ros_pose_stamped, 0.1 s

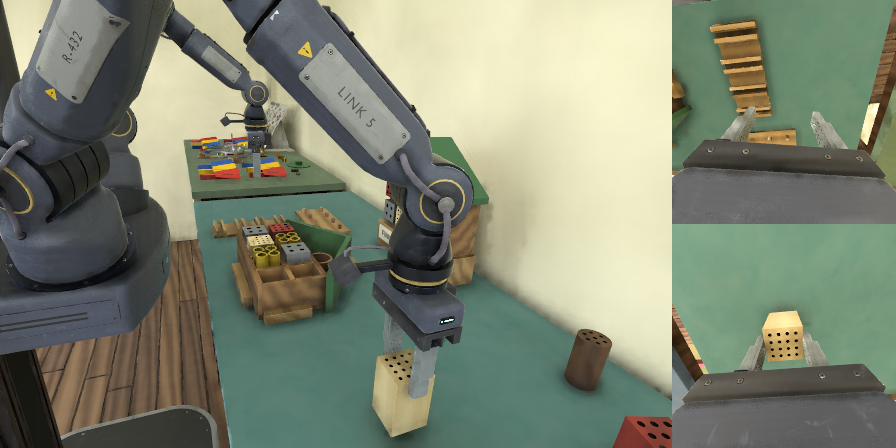R 447 -452 880, 0 0 -100, -1 100 0, 50. L 425 392 938, 0 0 -100, 18 98 0, 80. Base. Camera 223 -758 1201, 36 87 -35, 93 -36 4
right_pose: {position: {x: 0.4470, y: -0.4521, z: 0.8803}, orientation: {x: 0.005, y: -1.000, z: -0.001, w: 0.002}}
right_gripper: {position: 0.0498}
left_pose: {position: {x: 0.4254, y: 0.3921, z: 0.9384}, orientation: {x: -0.090, y: -0.996, z: 0.002, w: 0.000}}
left_gripper: {position: 0.0803}
base: {forward: 0.0000, left: 0.0000, turn_left: 0.000}

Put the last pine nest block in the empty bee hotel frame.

right_pose: {position: {x: 0.4450, y: -0.4290, z: 0.9228}, orientation: {x: 0.005, y: -1.000, z: -0.001, w: 0.003}}
right_gripper: {position: 0.0398}
left_pose: {position: {x: 0.4252, y: 0.3924, z: 0.9384}, orientation: {x: -0.090, y: -0.996, z: 0.002, w: 0.000}}
